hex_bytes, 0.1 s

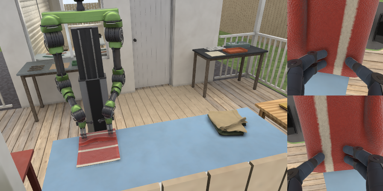R -518 1033 1349, 2 100 -7, 23 -8 -97, 37, tips 0 -30 145, 12 24 146, -12 25 146. L -315 1033 1394, 2 100 -7, -24 8 97, 36, tips 0 29 145, 12 -24 146, -12 -24 146. Base. Camera 1857, -2 45 89, 100 4 0

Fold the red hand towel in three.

8008107FB800800800A338007F28068008008008008138008007EC801800800800A3D8008128018007F18008007F0800800800800
